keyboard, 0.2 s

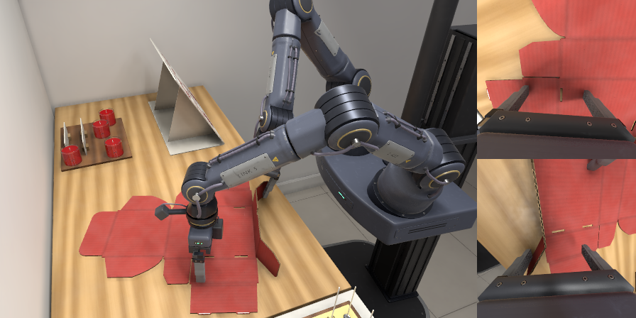R 28 680 823, -31 95 -1, -95 -32 -1, 100. L -78 711 605, -1 100 -1, 6 1 100, 109. Base. Camera 726, 0 58 82, 100 0 0

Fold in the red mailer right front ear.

R> a26 w16
